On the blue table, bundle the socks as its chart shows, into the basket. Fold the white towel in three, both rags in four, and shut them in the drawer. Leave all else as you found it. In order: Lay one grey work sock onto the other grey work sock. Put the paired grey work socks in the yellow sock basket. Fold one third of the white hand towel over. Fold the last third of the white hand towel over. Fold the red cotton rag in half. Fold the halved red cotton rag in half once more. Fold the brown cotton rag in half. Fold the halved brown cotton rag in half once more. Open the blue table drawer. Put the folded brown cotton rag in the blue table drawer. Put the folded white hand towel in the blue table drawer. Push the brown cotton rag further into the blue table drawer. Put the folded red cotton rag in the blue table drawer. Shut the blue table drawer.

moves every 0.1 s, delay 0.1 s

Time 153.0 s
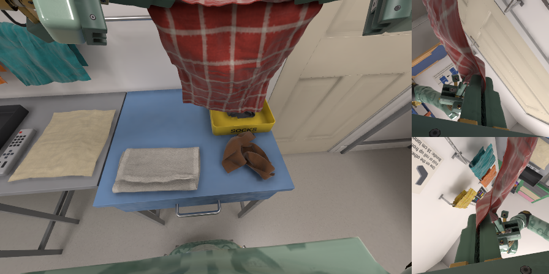C555 R529514320409526533497575434002e630539271 L488514316583527548487425565002e379529274 E495555

hold
hold
hold
hold
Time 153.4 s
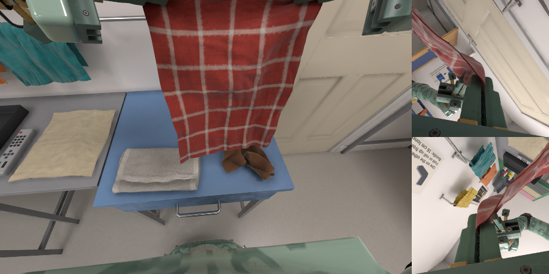C555 R529514320409526533497574433002e630539270 L488514316584526548485426565002e377526271 E495555

hold
hold
hold
hold
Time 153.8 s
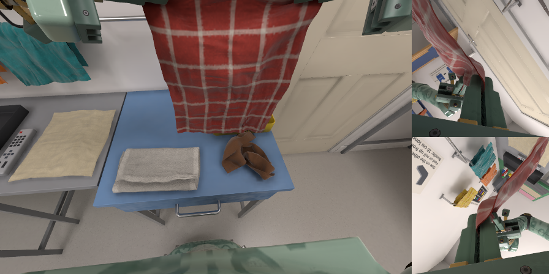C555 R529513320409526533497574433002e630539270 L488514316584526549485426565002e377526271 E495555

hold
hold
hold
hold
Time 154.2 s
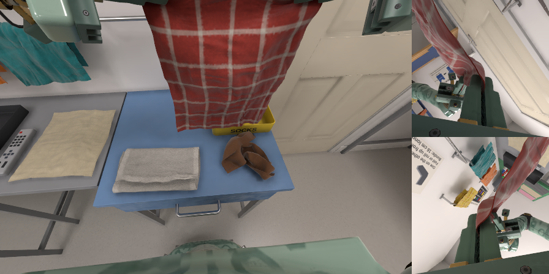C555 R529513320409526533497574433002e630539270 L488514316584526549485426565002e377526271 E495555

hold
hold
hold
hold
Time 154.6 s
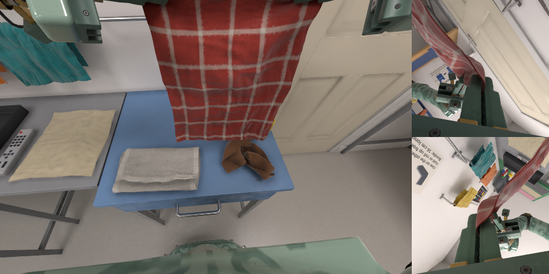C555 R529513320409526533497574433002e630539270 L488514316584526549485426565002e377526271 E495555

hold
hold
hold
hold
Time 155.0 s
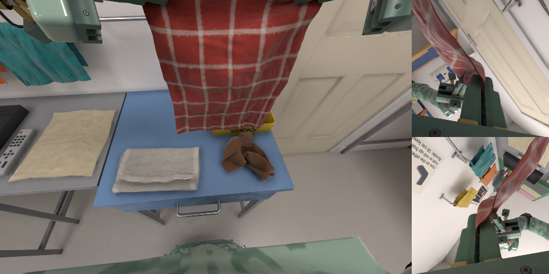C555 R529513320409526533497574433002e630539270 L488514316584526549485426565002e377526271 E495555

hold
hold
hold
hold
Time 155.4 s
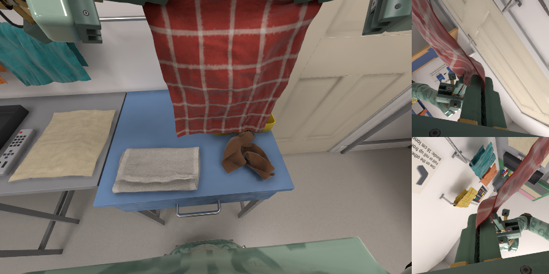C555 R529513320409526533497574433002e630539270 L488514316584526549485426565002e377526271 E495555

hold
hold
hold
hold
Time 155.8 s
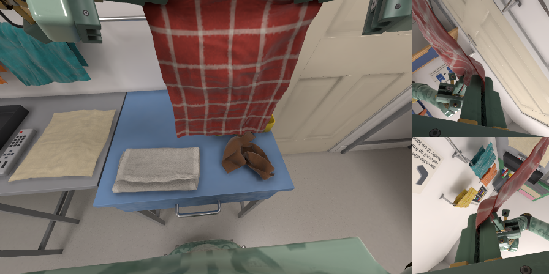C555 R529513320409526533497574433002e630539270 L488514316584526549485426565002e377526271 E495555

hold
hold
hold
hold
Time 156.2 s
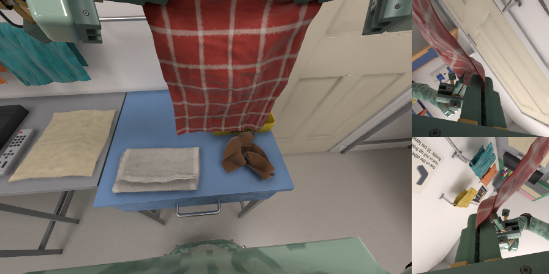C555 R529513320409526533497574433002e630539270 L488514316584526549485426565002e377526271 E495555

hold
hold
hold
hold
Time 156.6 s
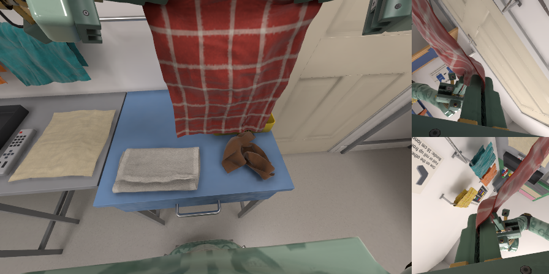C555 R529513320409526533497574433002e630539270 L488514316584526549485426565002e377526271 E495555

hold
hold
hold
hold
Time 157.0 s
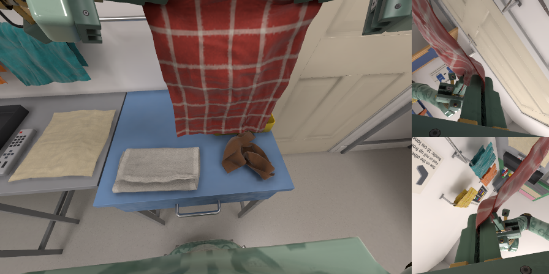C555 R529513320409526533497574433002e630539270 L488514316584526549485426565002e377526271 E495555

hold
hold
hold
hold
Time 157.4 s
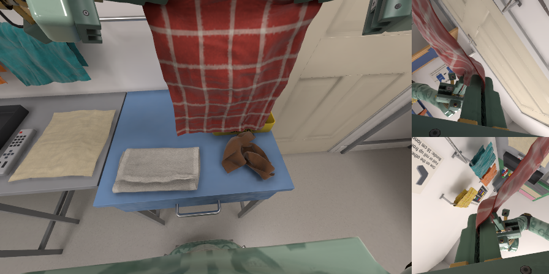C555 R529513320409526533497574433002e630539270 L488514316584526549485426565002e377526271 E495555

R496499500499500500500 L495499501499500500500
R491499502 L489499503
R485500505499501501500 L483499505499499499500
R481500507498501501500 L480500506499498498500
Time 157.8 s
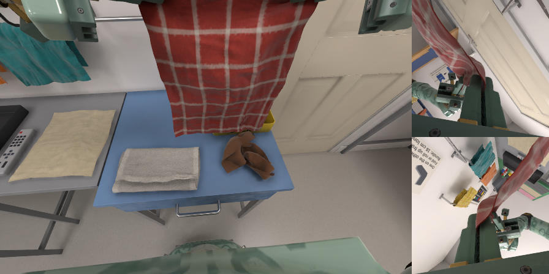C555 R527513320409526533497574433002e629539273 L486513317584526548485426566002e376527270 E495555

R479500508498501501500 L478500508498498498500
R478500509498502501500 L476500509
R478500510498502502500 L476500510498499499500
R478500511498502502500 L476501511498499498500
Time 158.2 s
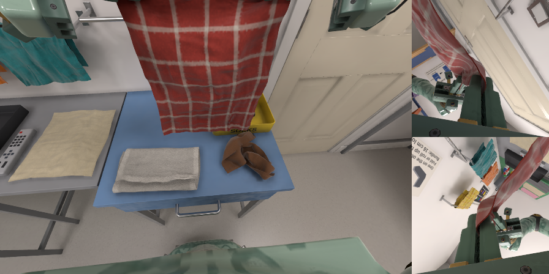C555 R518514324409525533495572431002e623540282 L477514320583525549482428567002e372530264 E495555

R479501512497501501500 L477501511498498498500
R480501512498501501500 L478501512
R481501512498502501500 L479501512498499499500
R482501512498502502500 L480502512498499498500
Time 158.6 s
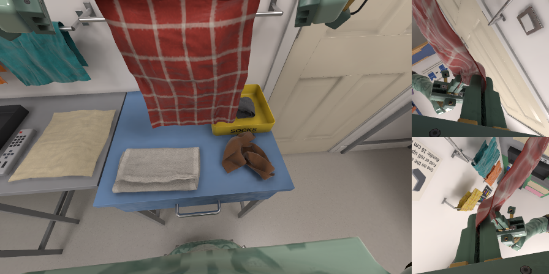C555 R508514329409524534492569428002e614540292 L467514326583524550479431569002e369533259 E495555

R483501513498502502500 L480502513498498498500
R483502514498501501500 L481502513498498499500
R484502514498501501500 L483502513498498499500
R485503514497502501500 L483502514498498498500
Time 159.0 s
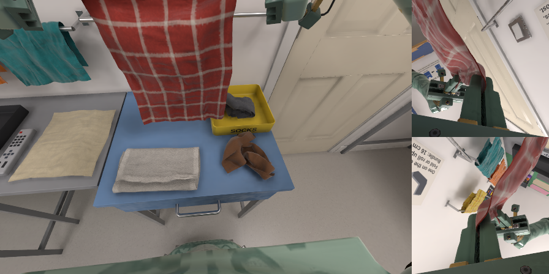C555 R501515334409523534490567427002e609540297 L460515331583524550476433570002e368535257 E495555

R487502515497502501500 L484502515
R488502515498502501500 L485502515498499499500
R489502516498502502500 L487502515498499499500
R490502516 L488502515498498498500
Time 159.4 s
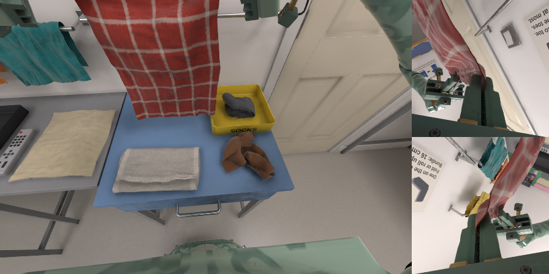C555 R495516340409523535487564425002e603541301 L453516337583523551474435572002e369536258 E495555

R491502516498501501500 L488502516498498498500
R492502517498502501500 L489502516498498498500
R492503518498502501500 L490503517
R492503518498501501500 L490503517498499499500
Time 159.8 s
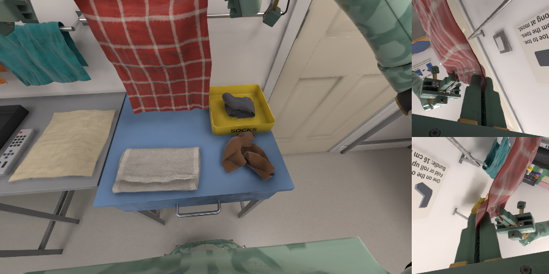C555 R490517347409523536485562423002e597542304 L449517344583522552471438573002e370538260 E495555

R493504519498501502500 L490503518498499499500
R493504519498501502500 L490504518498498499500
R493504520498502501500 L490504519498498498500
R493504520497502501500 L490504519
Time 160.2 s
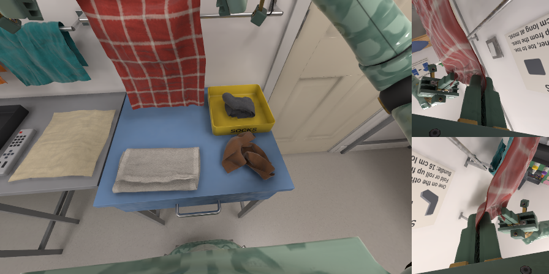C555 R487519355409522536483560422002e592544307 L445519351582522552469441574002e372539264 E495555

R493504521 L491505520499499499500
R495505522498501501500 L492505520498499499500
R495505522498501501500 L492505521498498498500
R495506522498501502500 L493505521498498498500
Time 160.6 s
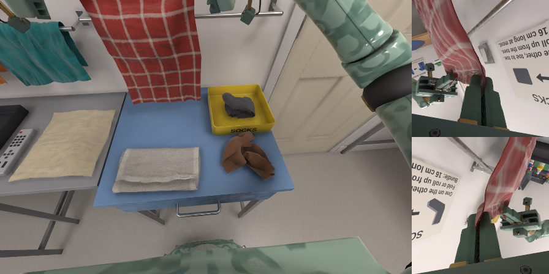C555 R483521364410522537481557420002e586544309 L441521360583522552467443576002e376540269 E495555

R496506523498502502500 L493505522
R497506523498502501500 L494505522498499499500
R498505522498502501500 L495505521498499499500
R499504521498501501500 L496505519498498499500
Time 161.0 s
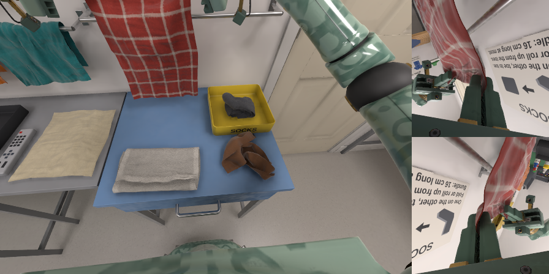C555 R480524374410521537479554418002e577545311 L438524371582521552465447577002e382541277 E495555

R500504517 L497504516499498499500
R500502513499501500500 L497503512
R501501507
L499499501
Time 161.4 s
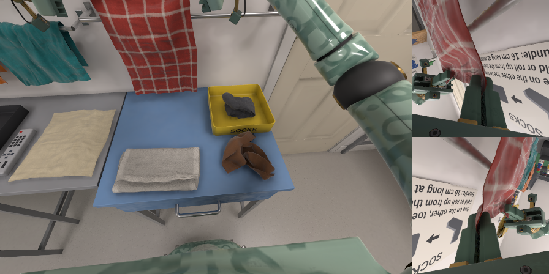C555 R480526380410521537478552417002e574545312 L438525377582521553463448577002e385541281 E495555

hold
hold
hold
R502503499 L499503497499500500500
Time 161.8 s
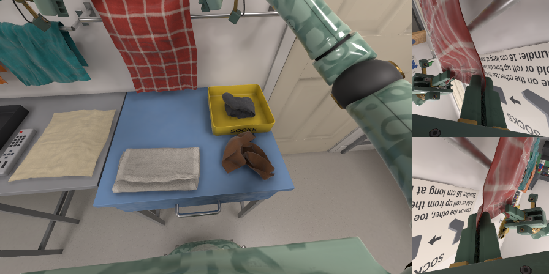C555 R479526381410521538478552417002e573545312 L437526377582521553463448577002e385541281 E495555

R502508498499501500500 L499508496
R503514496 L500513495499499500500
R503517495498501500500 L500517494498499501500e492505491
R503520493498500499500 L500520492
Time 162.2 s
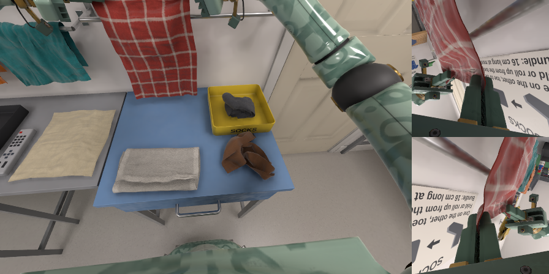C555 R480529380410521538477551417002e574547312 L438529376582521553463449577002e385543280 E495555

R503520492498500499500 L499520491498500501500
R503521492498501499500 L499521490498500500500
R503520491498501499500 L500520490498499501500
R503520490498500499500 L500519489498499501500
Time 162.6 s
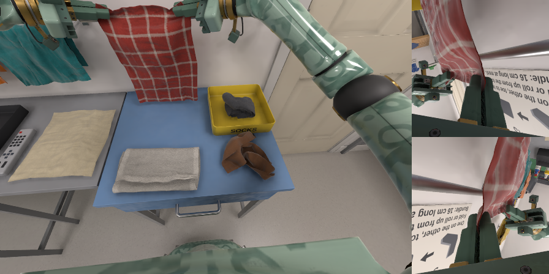C555 R480537377410523538477549416002e577552310 L438537373582523553463451579002e382546276 E495555

R503519489499499499500 L500519488499500501500
R503520489499499498500 L500519488499501501500
R503519489 L500518488
R503519488 L500518487499501502500
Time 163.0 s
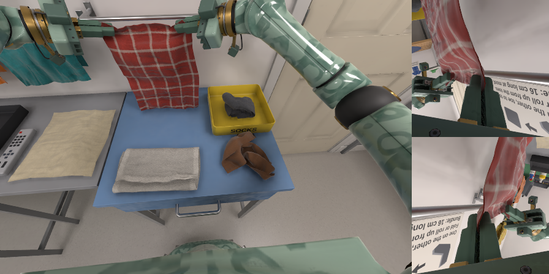C555 R480545373410525537479548415002e581556308 L438545369581525552464452580002e379550272 E495555

R504518487500500499500 L500518486
R504518487499499498500 L500517485
R504518486 L500517485499500501500
R503518485499500498500 L500517484499500502500
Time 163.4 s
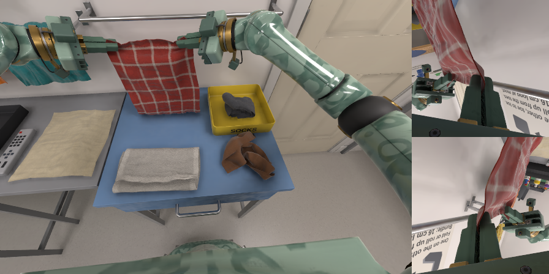C555 R481553368411527536480548415002e584560306 L439553364582527551465452580002e376553267 E495555

R503518485500500498500 L500517484499501502500
R504517485 L500517483
R504517484499499499500 L500517483499500501500
R504517483499499498500 L500516482499500502500
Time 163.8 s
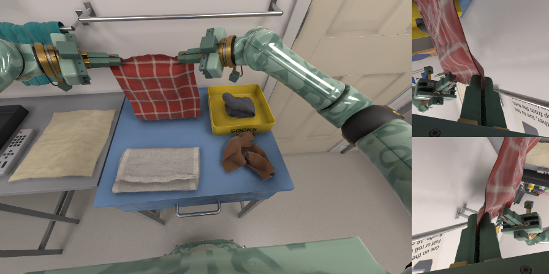C555 R481560362411528535482548414002e587564303 L439560358582529550467452581002e374555262 E495555

R504516483 L500515481
R504516482 L500515481499501502500
R504516482499500498500 L500515481
R505515481 L501515480
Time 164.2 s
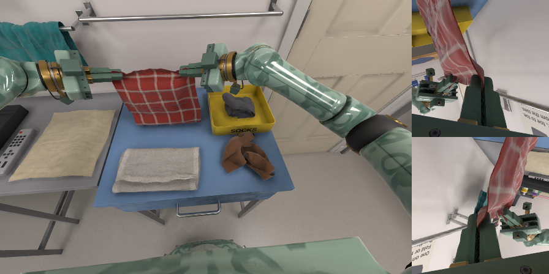C555 R482567355411530534483548414002e591568300 L440567351581531549468452582002e371556256 E495555

R505515480499499498500 L500515479499500502500
R505515480 L500514478499501502500
R504514480 L500514478
R504513480499500498500 L500513479499500501500
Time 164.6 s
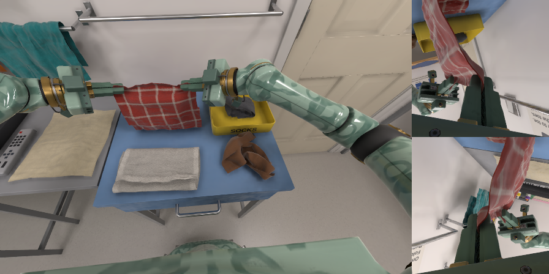C555 R483573347411532533485547413002e594572296 L440573343581532548470453583002e369556250 E495555

R505511481 L500511480499500502500
R505509485 L500508483
R504507489500500499500 L500506487
R503504494 L498503493500500501500
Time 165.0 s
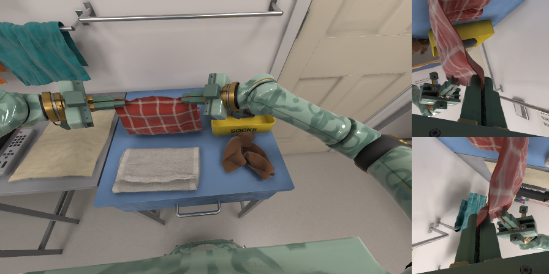C555 R483578339411533532486547413002e596575292 L441578336581534548471453583002e366555244 E495555

hold
R503500499500500499500 L498499498
L499499498
hold
hold
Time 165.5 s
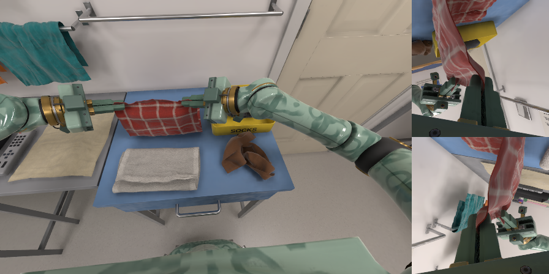C555 R483579337411534532486547413002e597576291 L441579334581534547471453583002e366555242 E495555

hold
R503496504 L498496502e499495502
R502492508 L498492506500500500500
R502488512500501500500 L497487511500499499500
R501485514500501501500 L497483514
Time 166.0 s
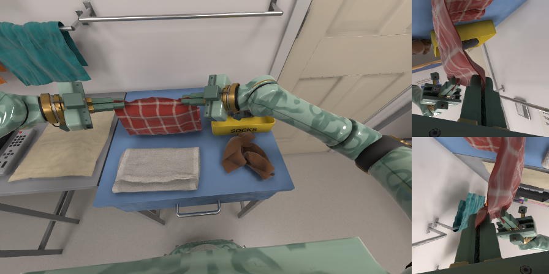C555 R483577339411534532486547413002e596574293 L441577336582534547471453584002e366554245 E495555

R501481517501501501500 L497480516501499499500
R501479518501501501500 L497479516
R501480518501501501500 L498479517501499499500
R501480518500501501500 L497478517501498499500
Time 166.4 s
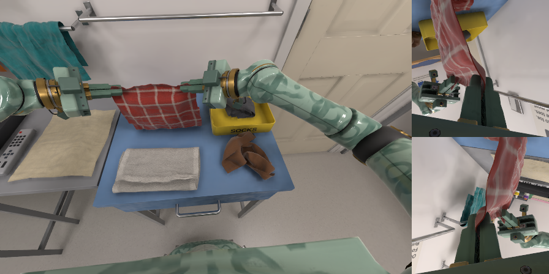C555 R483570345411532533485547413002e594571296 L441570342582532548470453583002e368554249 E495555

R501479518500501501500 L497479517501498499500
R501479518501501501500 L498479516501499499500
R501479517501501501500 L498479516501499499500
R501479517501501502500 L498478516501499498500
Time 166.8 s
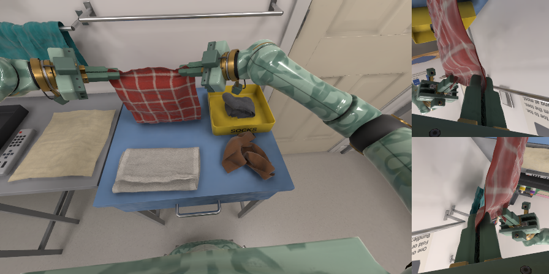C555 R482562353411530534483548414002e591566300 L440562349582530549468452582002e370554255 E495555

R500479517 L497478516
R500479517500501501500 L497478515501499499500
R500479516500501501500 L498479515501498499500
R501479516501501502500 L498479515501498498500
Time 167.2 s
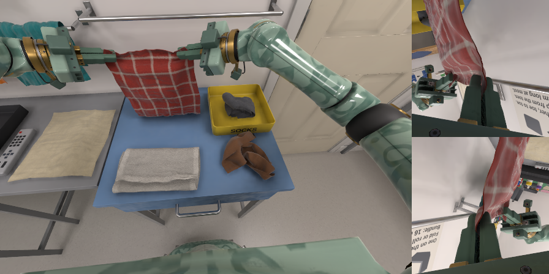C555 R481554360410528534482548414002e588562304 L439554356582528550467452581002e373552261 E495555

R500478516 L497477515501499499500
R497476516502501501500 L495476514502499500500
R495475515 L493475514502499500500
R493474514502501501500 L490474514502499499500
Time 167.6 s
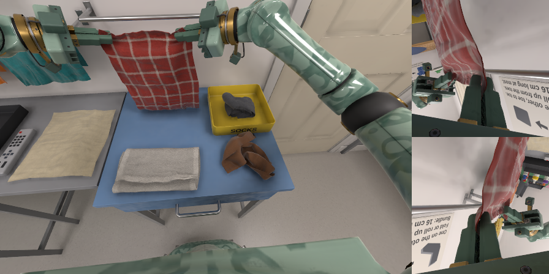C555 R480544367410525536480549415002e582556308 L438544364582525552465451580002e376549268 E495555

R491475514 L488475513
R488479514502501501500 L486478512502499500500
R487484512 L485484511502499500500
R486490510 L484490509
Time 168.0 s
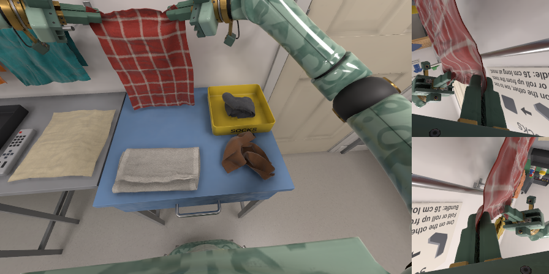C555 R476535373410523536479551416002e576552310 L434535369582524552464449579002e378546272 E495555

R484495508501501500500 L482495507
R482498506 L480497505
R483499504 L481499503
R487499502 L485500501
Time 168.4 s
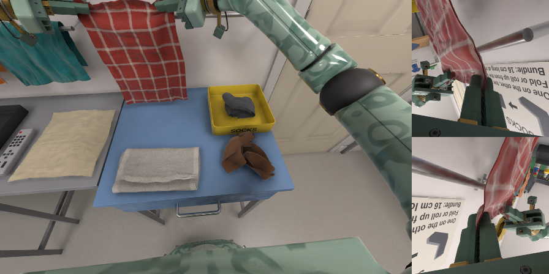C555 R469533376410523537479552417002e568549312 L426533373582523553464449578002e380544275 E495555

R494499501 L492500500
hold
hold
hold
